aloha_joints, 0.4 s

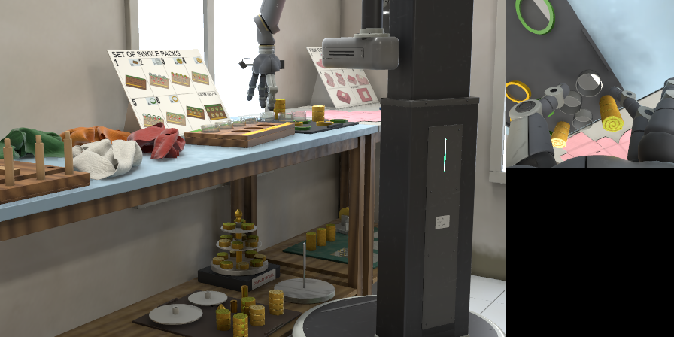R joints -16 61 -24 72 10 62 -19, 737 19 71, 0 0 -100, 98 -21 0, 73, tips 0 -49 176, 30 125 157, 0 47 178, -30 125 157. Torso joints 793. Base. Camera -1518 1248 277, 87 -45 -17, -46 -89 -1
[-0.271, 1.061, -0.424, 1.250, 0.177, 1.085, -0.327, 0.48, 0.000, -0.049, 0.176, 0.030, 0.125, 0.157, 0.000, 0.047, 0.178, -0.030, 0.125, 0.157, 0.793, 0.000, 0.000, 0.000]

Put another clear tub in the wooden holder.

[-0.263, 1.099, -0.410, 1.244, 0.198, 1.043, -0.318, 0.39, 0.000, -0.042, 0.176, 0.030, 0.124, 0.157, 0.000, 0.039, 0.178, -0.030, 0.124, 0.157, 0.793, 0.000, 0.000, 0.000]
